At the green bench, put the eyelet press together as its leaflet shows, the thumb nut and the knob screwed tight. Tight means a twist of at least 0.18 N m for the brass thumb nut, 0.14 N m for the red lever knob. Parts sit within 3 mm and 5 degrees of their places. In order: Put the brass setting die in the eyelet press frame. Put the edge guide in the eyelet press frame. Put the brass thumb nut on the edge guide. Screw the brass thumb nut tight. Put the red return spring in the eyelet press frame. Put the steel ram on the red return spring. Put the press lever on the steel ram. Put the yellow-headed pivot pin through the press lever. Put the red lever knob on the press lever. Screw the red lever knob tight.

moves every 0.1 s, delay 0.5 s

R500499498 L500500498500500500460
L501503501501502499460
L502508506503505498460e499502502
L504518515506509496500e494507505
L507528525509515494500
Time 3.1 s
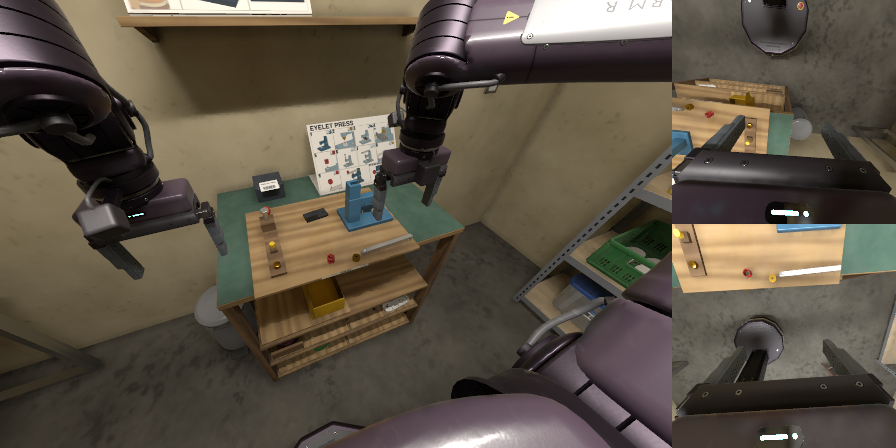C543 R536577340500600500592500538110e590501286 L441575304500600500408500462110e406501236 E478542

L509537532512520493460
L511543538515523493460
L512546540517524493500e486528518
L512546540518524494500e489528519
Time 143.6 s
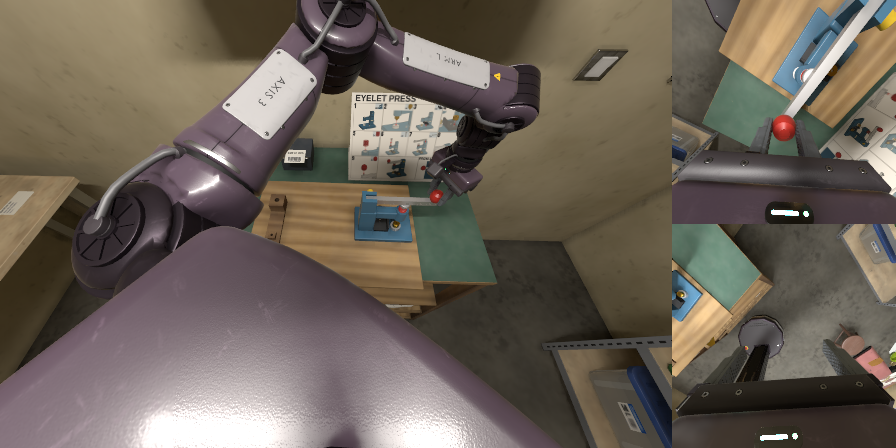C560 R616571252500600500577500436110e594496179 L569626341498600501454498589032e499534332 E540559

L498498499500515500500
L498498499500531499500
L498498499500544499500e502488495
L498498499500550500500
L498498499500540500500
L498498500500527500500
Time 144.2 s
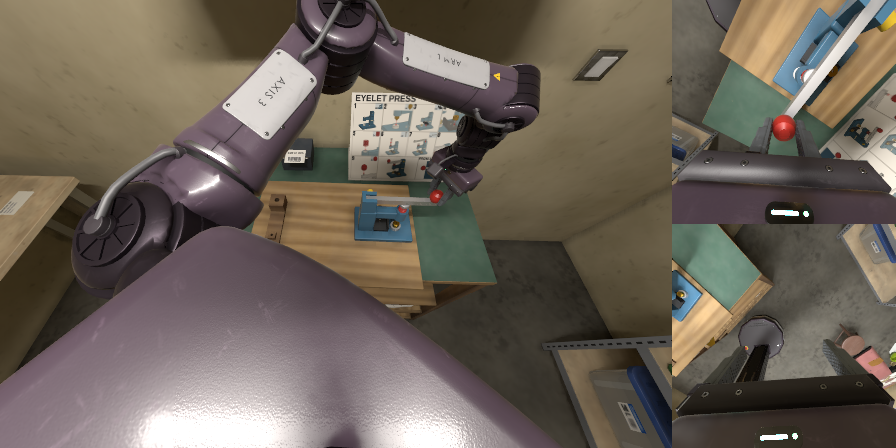C560 R616571252500600500577500436110e594496179 L569626341499600501457498590032e499534332 E540559

L498498501501521500500
L498499500500519500500
L498499499500519500500
L498498499500522500500
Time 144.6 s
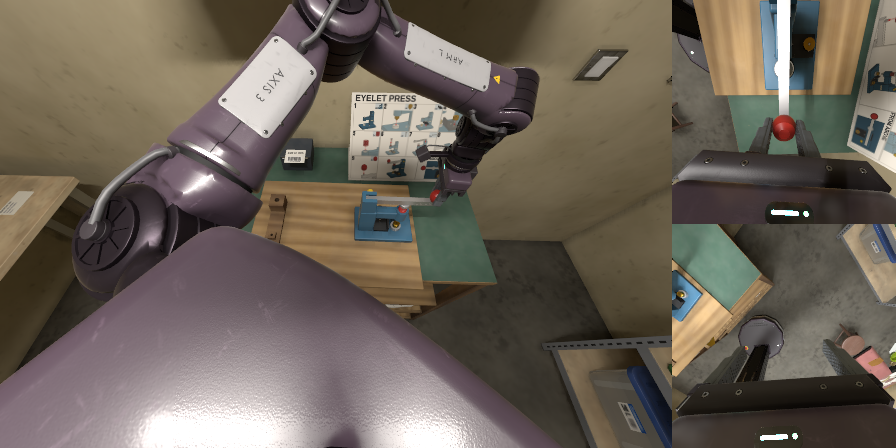C560 R616571252500600500577500436110e594496179 L569626340500600501513499599032e499529330 E540559

L497498499500536499500
L497499500500547499500e501498499
L498499500500539500500e502503500
L498499500500527500500
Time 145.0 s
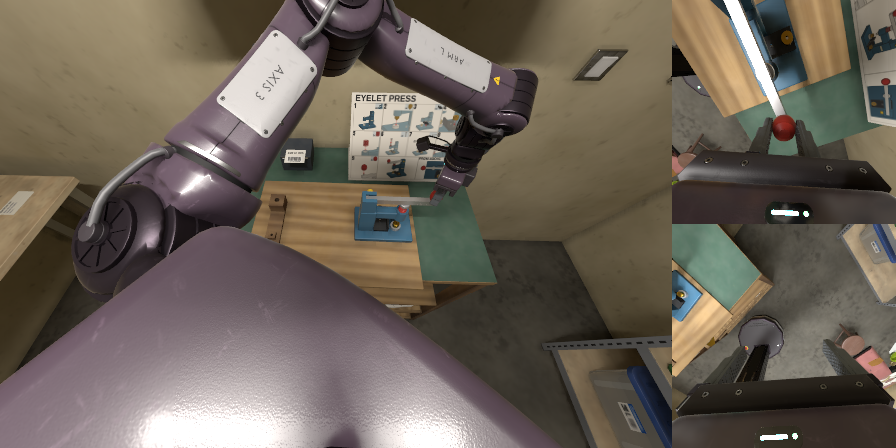C560 R616571252500600500577500436110e594496179 L569626341500600501551499586032e499527329 E540559

L498499499500521500500
L498499499500499500500
hold
L498499500
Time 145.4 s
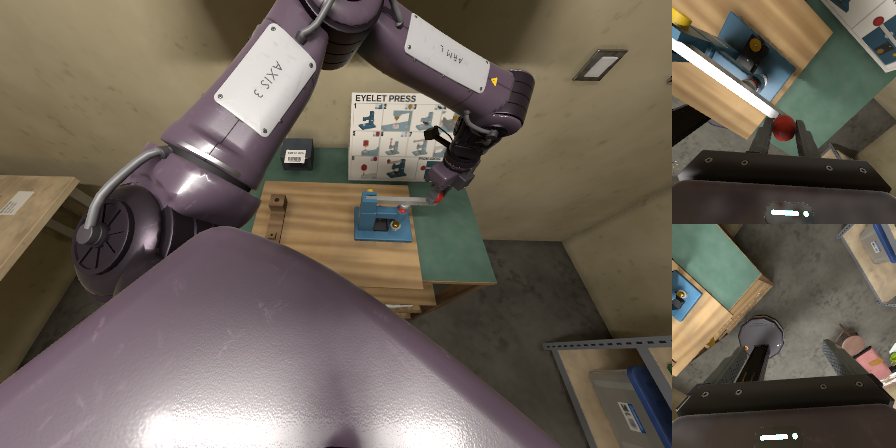C560 R616571252500600500577500436110e594496179 L569626341501600501586499551032e499525329 E540559

hold
hold
L498498499500510499500e500503501
L498498499501520499500
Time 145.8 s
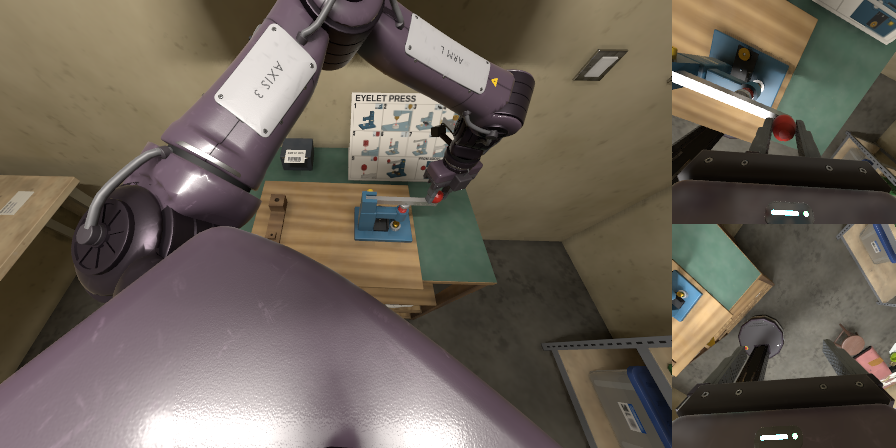C560 R616571252500600500577500436110e594496179 L569626340501600501595499532032e499525329 E540559

L498498500501524499500e499505503
L499498500500522499500
L498499500500513499500
hold
hold
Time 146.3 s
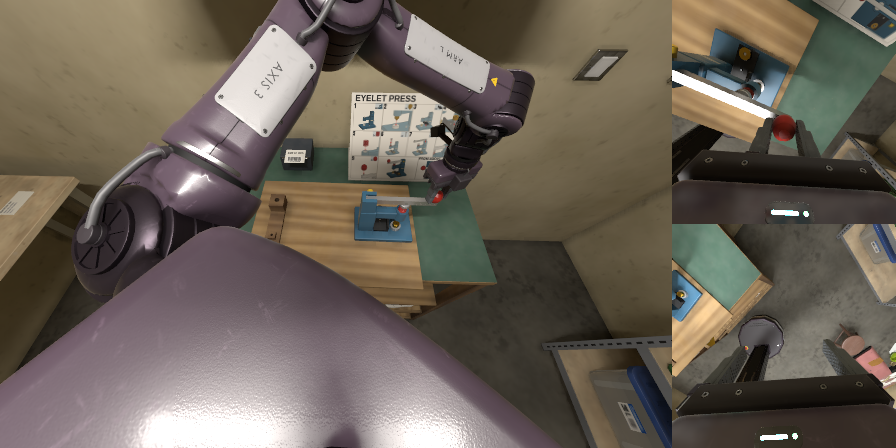C560 R616571252500600500577500436110e594496179 L569626340501600500596499527032e499525329 E540559

L498499500500510500500
L498499500500521499500e502503500
L498498500500524499500
L498499500500522499500e502502500
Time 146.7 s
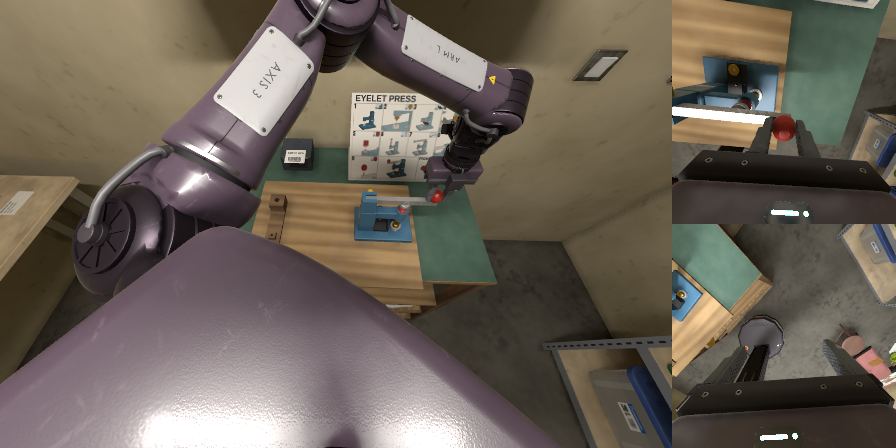C560 R616571252500600500577500436110e594496179 L569626340502600500600498497032e498526330 E540559

L498499500500513500500
L499499499500504500500
hold
hold
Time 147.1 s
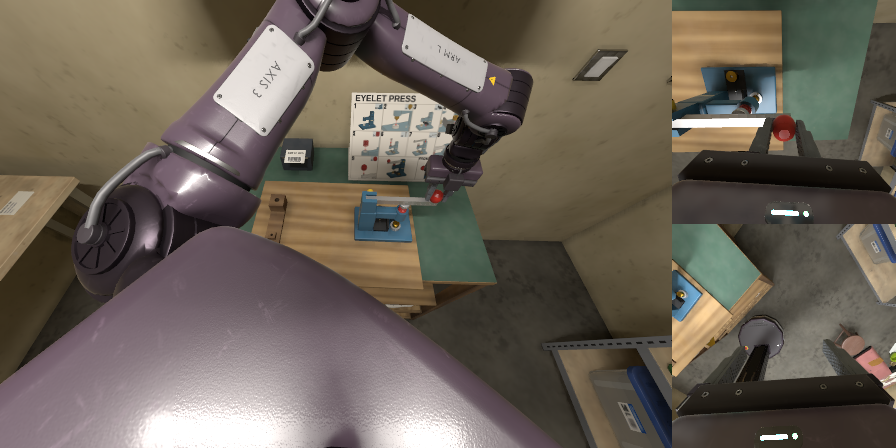C560 R616571252500600500577500436110e594496179 L569626341502600500598498481032e498526330 E540559

L498498500
hold
hold
hold
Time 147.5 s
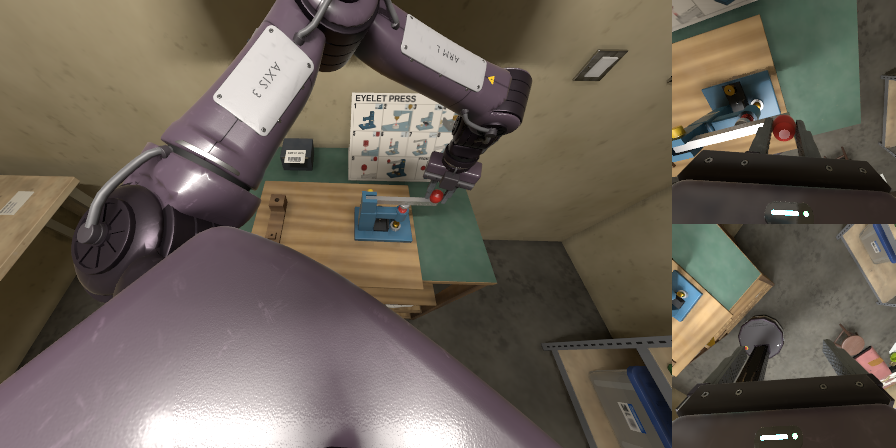C560 R616571252500600500577500436110e594496179 L569626340502600500592498461032e498526330 E540559

L498499499500510500500
L498499499500521500500e502504500
L498498500500524500500
L498498500500522500500e502503500
L498499500500513500500
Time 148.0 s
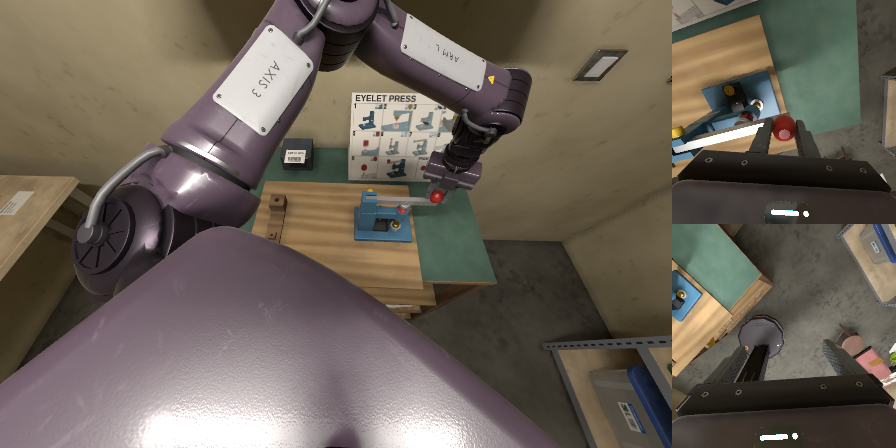C560 R616571252500600500577500436110e594496179 L569626340502600500592498461032e498526330 E540559

L498499500500504500500
hold
hold
hold
